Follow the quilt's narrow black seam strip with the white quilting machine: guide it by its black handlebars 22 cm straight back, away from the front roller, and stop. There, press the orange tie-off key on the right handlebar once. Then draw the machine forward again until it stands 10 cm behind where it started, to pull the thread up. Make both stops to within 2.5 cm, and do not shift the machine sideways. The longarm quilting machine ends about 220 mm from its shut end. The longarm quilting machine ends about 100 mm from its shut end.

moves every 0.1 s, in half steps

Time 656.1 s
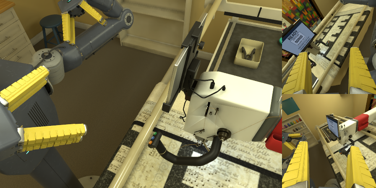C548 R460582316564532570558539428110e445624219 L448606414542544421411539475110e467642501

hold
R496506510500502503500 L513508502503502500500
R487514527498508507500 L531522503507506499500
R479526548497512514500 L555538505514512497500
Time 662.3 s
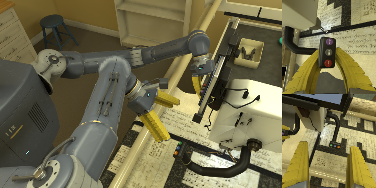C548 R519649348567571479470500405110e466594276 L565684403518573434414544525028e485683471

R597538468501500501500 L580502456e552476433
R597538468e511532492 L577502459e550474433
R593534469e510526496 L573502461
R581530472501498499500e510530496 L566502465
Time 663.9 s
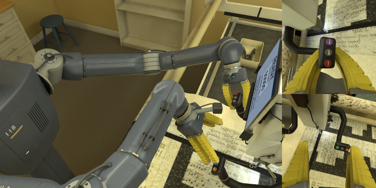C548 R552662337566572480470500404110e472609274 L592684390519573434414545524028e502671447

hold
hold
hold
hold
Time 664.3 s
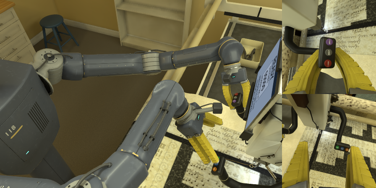C548 R552662337566572480470500404110e472609274 L592684390519573434414545524028e502671447

hold
hold
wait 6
R506508494
R512516489499500499500
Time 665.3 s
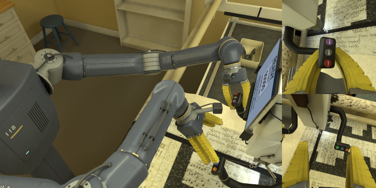C548 R553662337566572480471500404110e472609274 L592684390519573434414545524028e502671447

R516522482
R516524482
R517524483
R516520490
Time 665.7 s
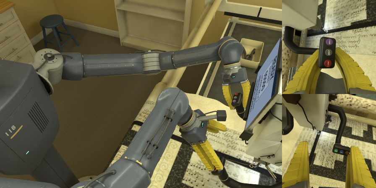C548 R556667334566572479470500404110e473613273 L592684390519573434414545524028e502671447

R504504499
R487488507
R480472517
R477462522
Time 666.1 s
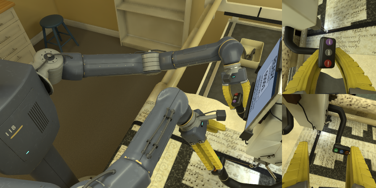C548 R555665335567572479470500404110e472611273 L592684390519573434414545524028e502671447

R484472518
hold
hold
hold
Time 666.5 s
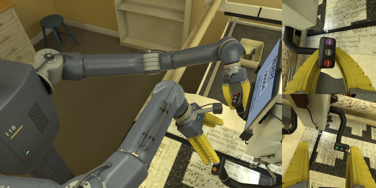C548 R552662337567572479470500404110e472608274 L592684390519573434414545524028e502671447

R483492505 L493504504
R466482511 L486504508
R446470516 L474504514
R435464518 L463504519
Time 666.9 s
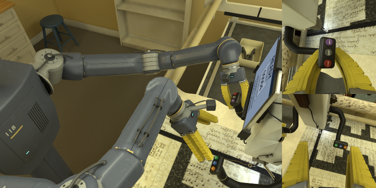C548 R546659338567572479471500404110e470605273 L590684391519573434414545524028e501673449

R426458521499500499500 L451504524
R422458522 L444502529
R420458524 L437502533e461534554
R420458524500500500500 L436502534
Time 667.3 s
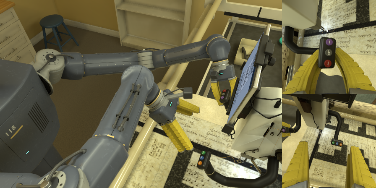C548 R531650343568570479471500404110e466595273 L580684396519573434414545524028e495678459

R420456524 L439504531
R422458522 L446502530
R430464520500502500500 L457502525
R442470517 L467502521
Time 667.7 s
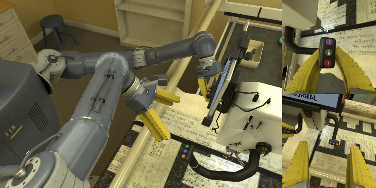C548 R515642347569570480471501404110e462585275 L568684401519573434414544524028e487682469

R457478513 L480504514
R472484508499500501500 L489504508
R484492504 L496502504
hold
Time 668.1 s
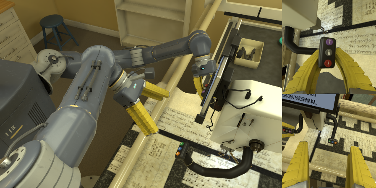C548 R508638349569570479471500404110e459581277 L565684403519573434414544524028e484683472

hold
hold
hold
hold
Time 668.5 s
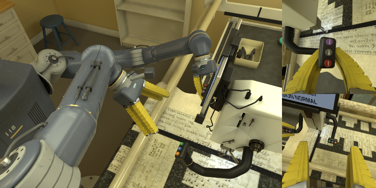C548 R508638349568570479471500404110e459581277 L565684403519573434414544524028e484683472

hold
hold
hold
hold
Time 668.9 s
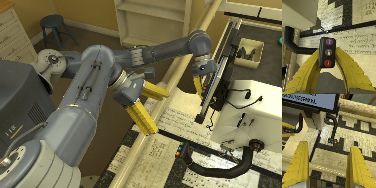C548 R508638349568570479471500404110e459581277 L565684403519573434414544524028e484683472

L500504500500500500540
L500504500500500500540
L500502500500500500540
L500502500500500500540
L500502500500500500540
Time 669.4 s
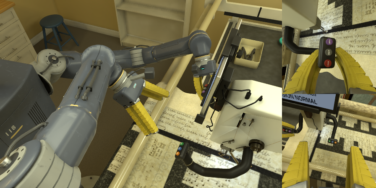C548 R508638349568570479471500404110e459581277 L565684403519573434414544524040e484683472

L500500500500500500530
Le500506494
hold
hold
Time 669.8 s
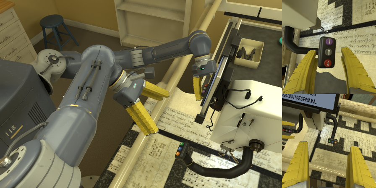C548 R508638349568570479471500404110e459581277 L565684403519573434414544524071e484684471

L498494507
L495482515500500500539
L491466531
L489452544
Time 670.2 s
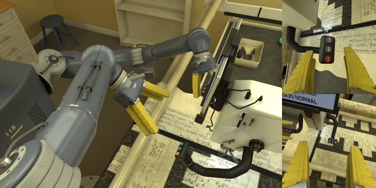C548 R508638349568570479471500404110e459581277 L564681406519573434414544524092e484682474

L485438553
L479430556
L473424556500500500500e488456537
L473422556e489454532
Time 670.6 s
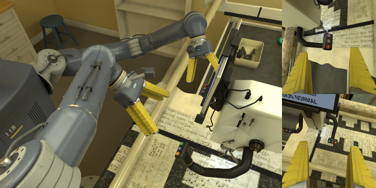C548 R508638349568570479471500404110e459581277 L560669416519573434414545524110e481673481

L476432548e491458528
L482446536
L490468521
L496486510
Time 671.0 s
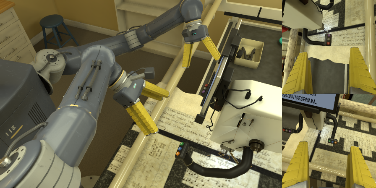C548 R508638349568570479471500404110e459581277 L555655425519573434414545524110e480666486

hold
hold
hold
hold
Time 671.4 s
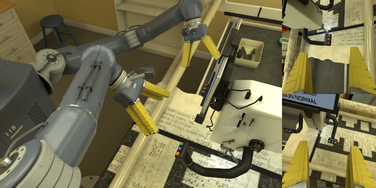C548 R508638349568570479471500404110e459581277 L555655426519573434414544524110e480665486

hold
hold
hold
hold
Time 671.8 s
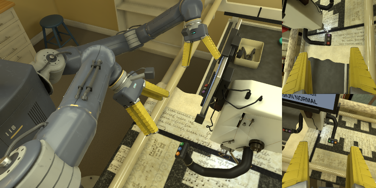C548 R508638349568570479471500404110e459581277 L555655426519573434414545524110e480665486

done
